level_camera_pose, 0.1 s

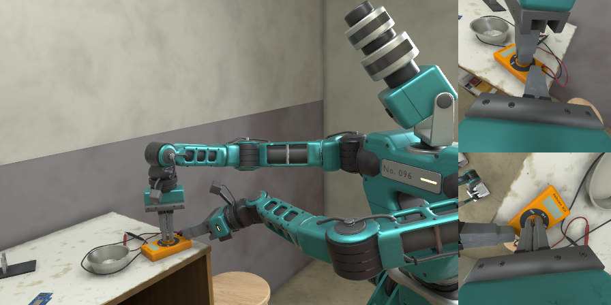R -178 398 901, -1 100 -1, -99 -1 -14, 6. L -127 399 911, -88 38 28, 30 0 95, 0. Camera 439, -1 21 98, 100 6 0
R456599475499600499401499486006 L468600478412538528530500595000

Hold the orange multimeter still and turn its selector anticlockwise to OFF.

R456600475499600500401499485021 L468602477413541527530500595000
